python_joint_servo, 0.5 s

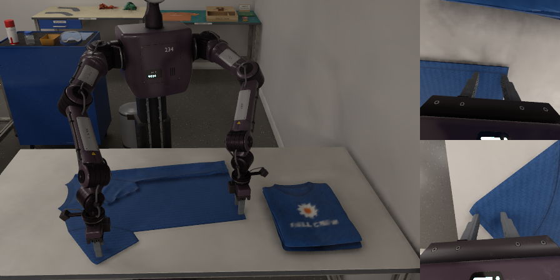R joints 79 28 -119 39 -59 19 31, 603 -363 832, 0 0 -100, -98 21 0, 42. L joints 84 14 -123 55 -57 14 34, 584 155 833, 0 0 -100, 98 -22 0, 44. Torso joints 806. Base. Camera 1554 -364 1753, -80 33 -50, 37 93 1
right.servo_j([1.379, 0.492, -2.082, 0.675, -1.035, 0.334, 0.534])
right.gripper.move(0.042)
left.servo_j([1.458, 0.246, -2.146, 0.961, -0.997, 0.238, 0.600])
left.gripper.move(0.044)
torso.move(0.806)
base.move(0.000, 0.000, 0.000)

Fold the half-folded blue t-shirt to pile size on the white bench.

right.servo_j([1.368, 0.467, -2.095, 0.622, -1.031, 0.360, 0.519])
left.servo_j([1.447, 0.217, -2.151, 0.912, -0.996, 0.253, 0.590])
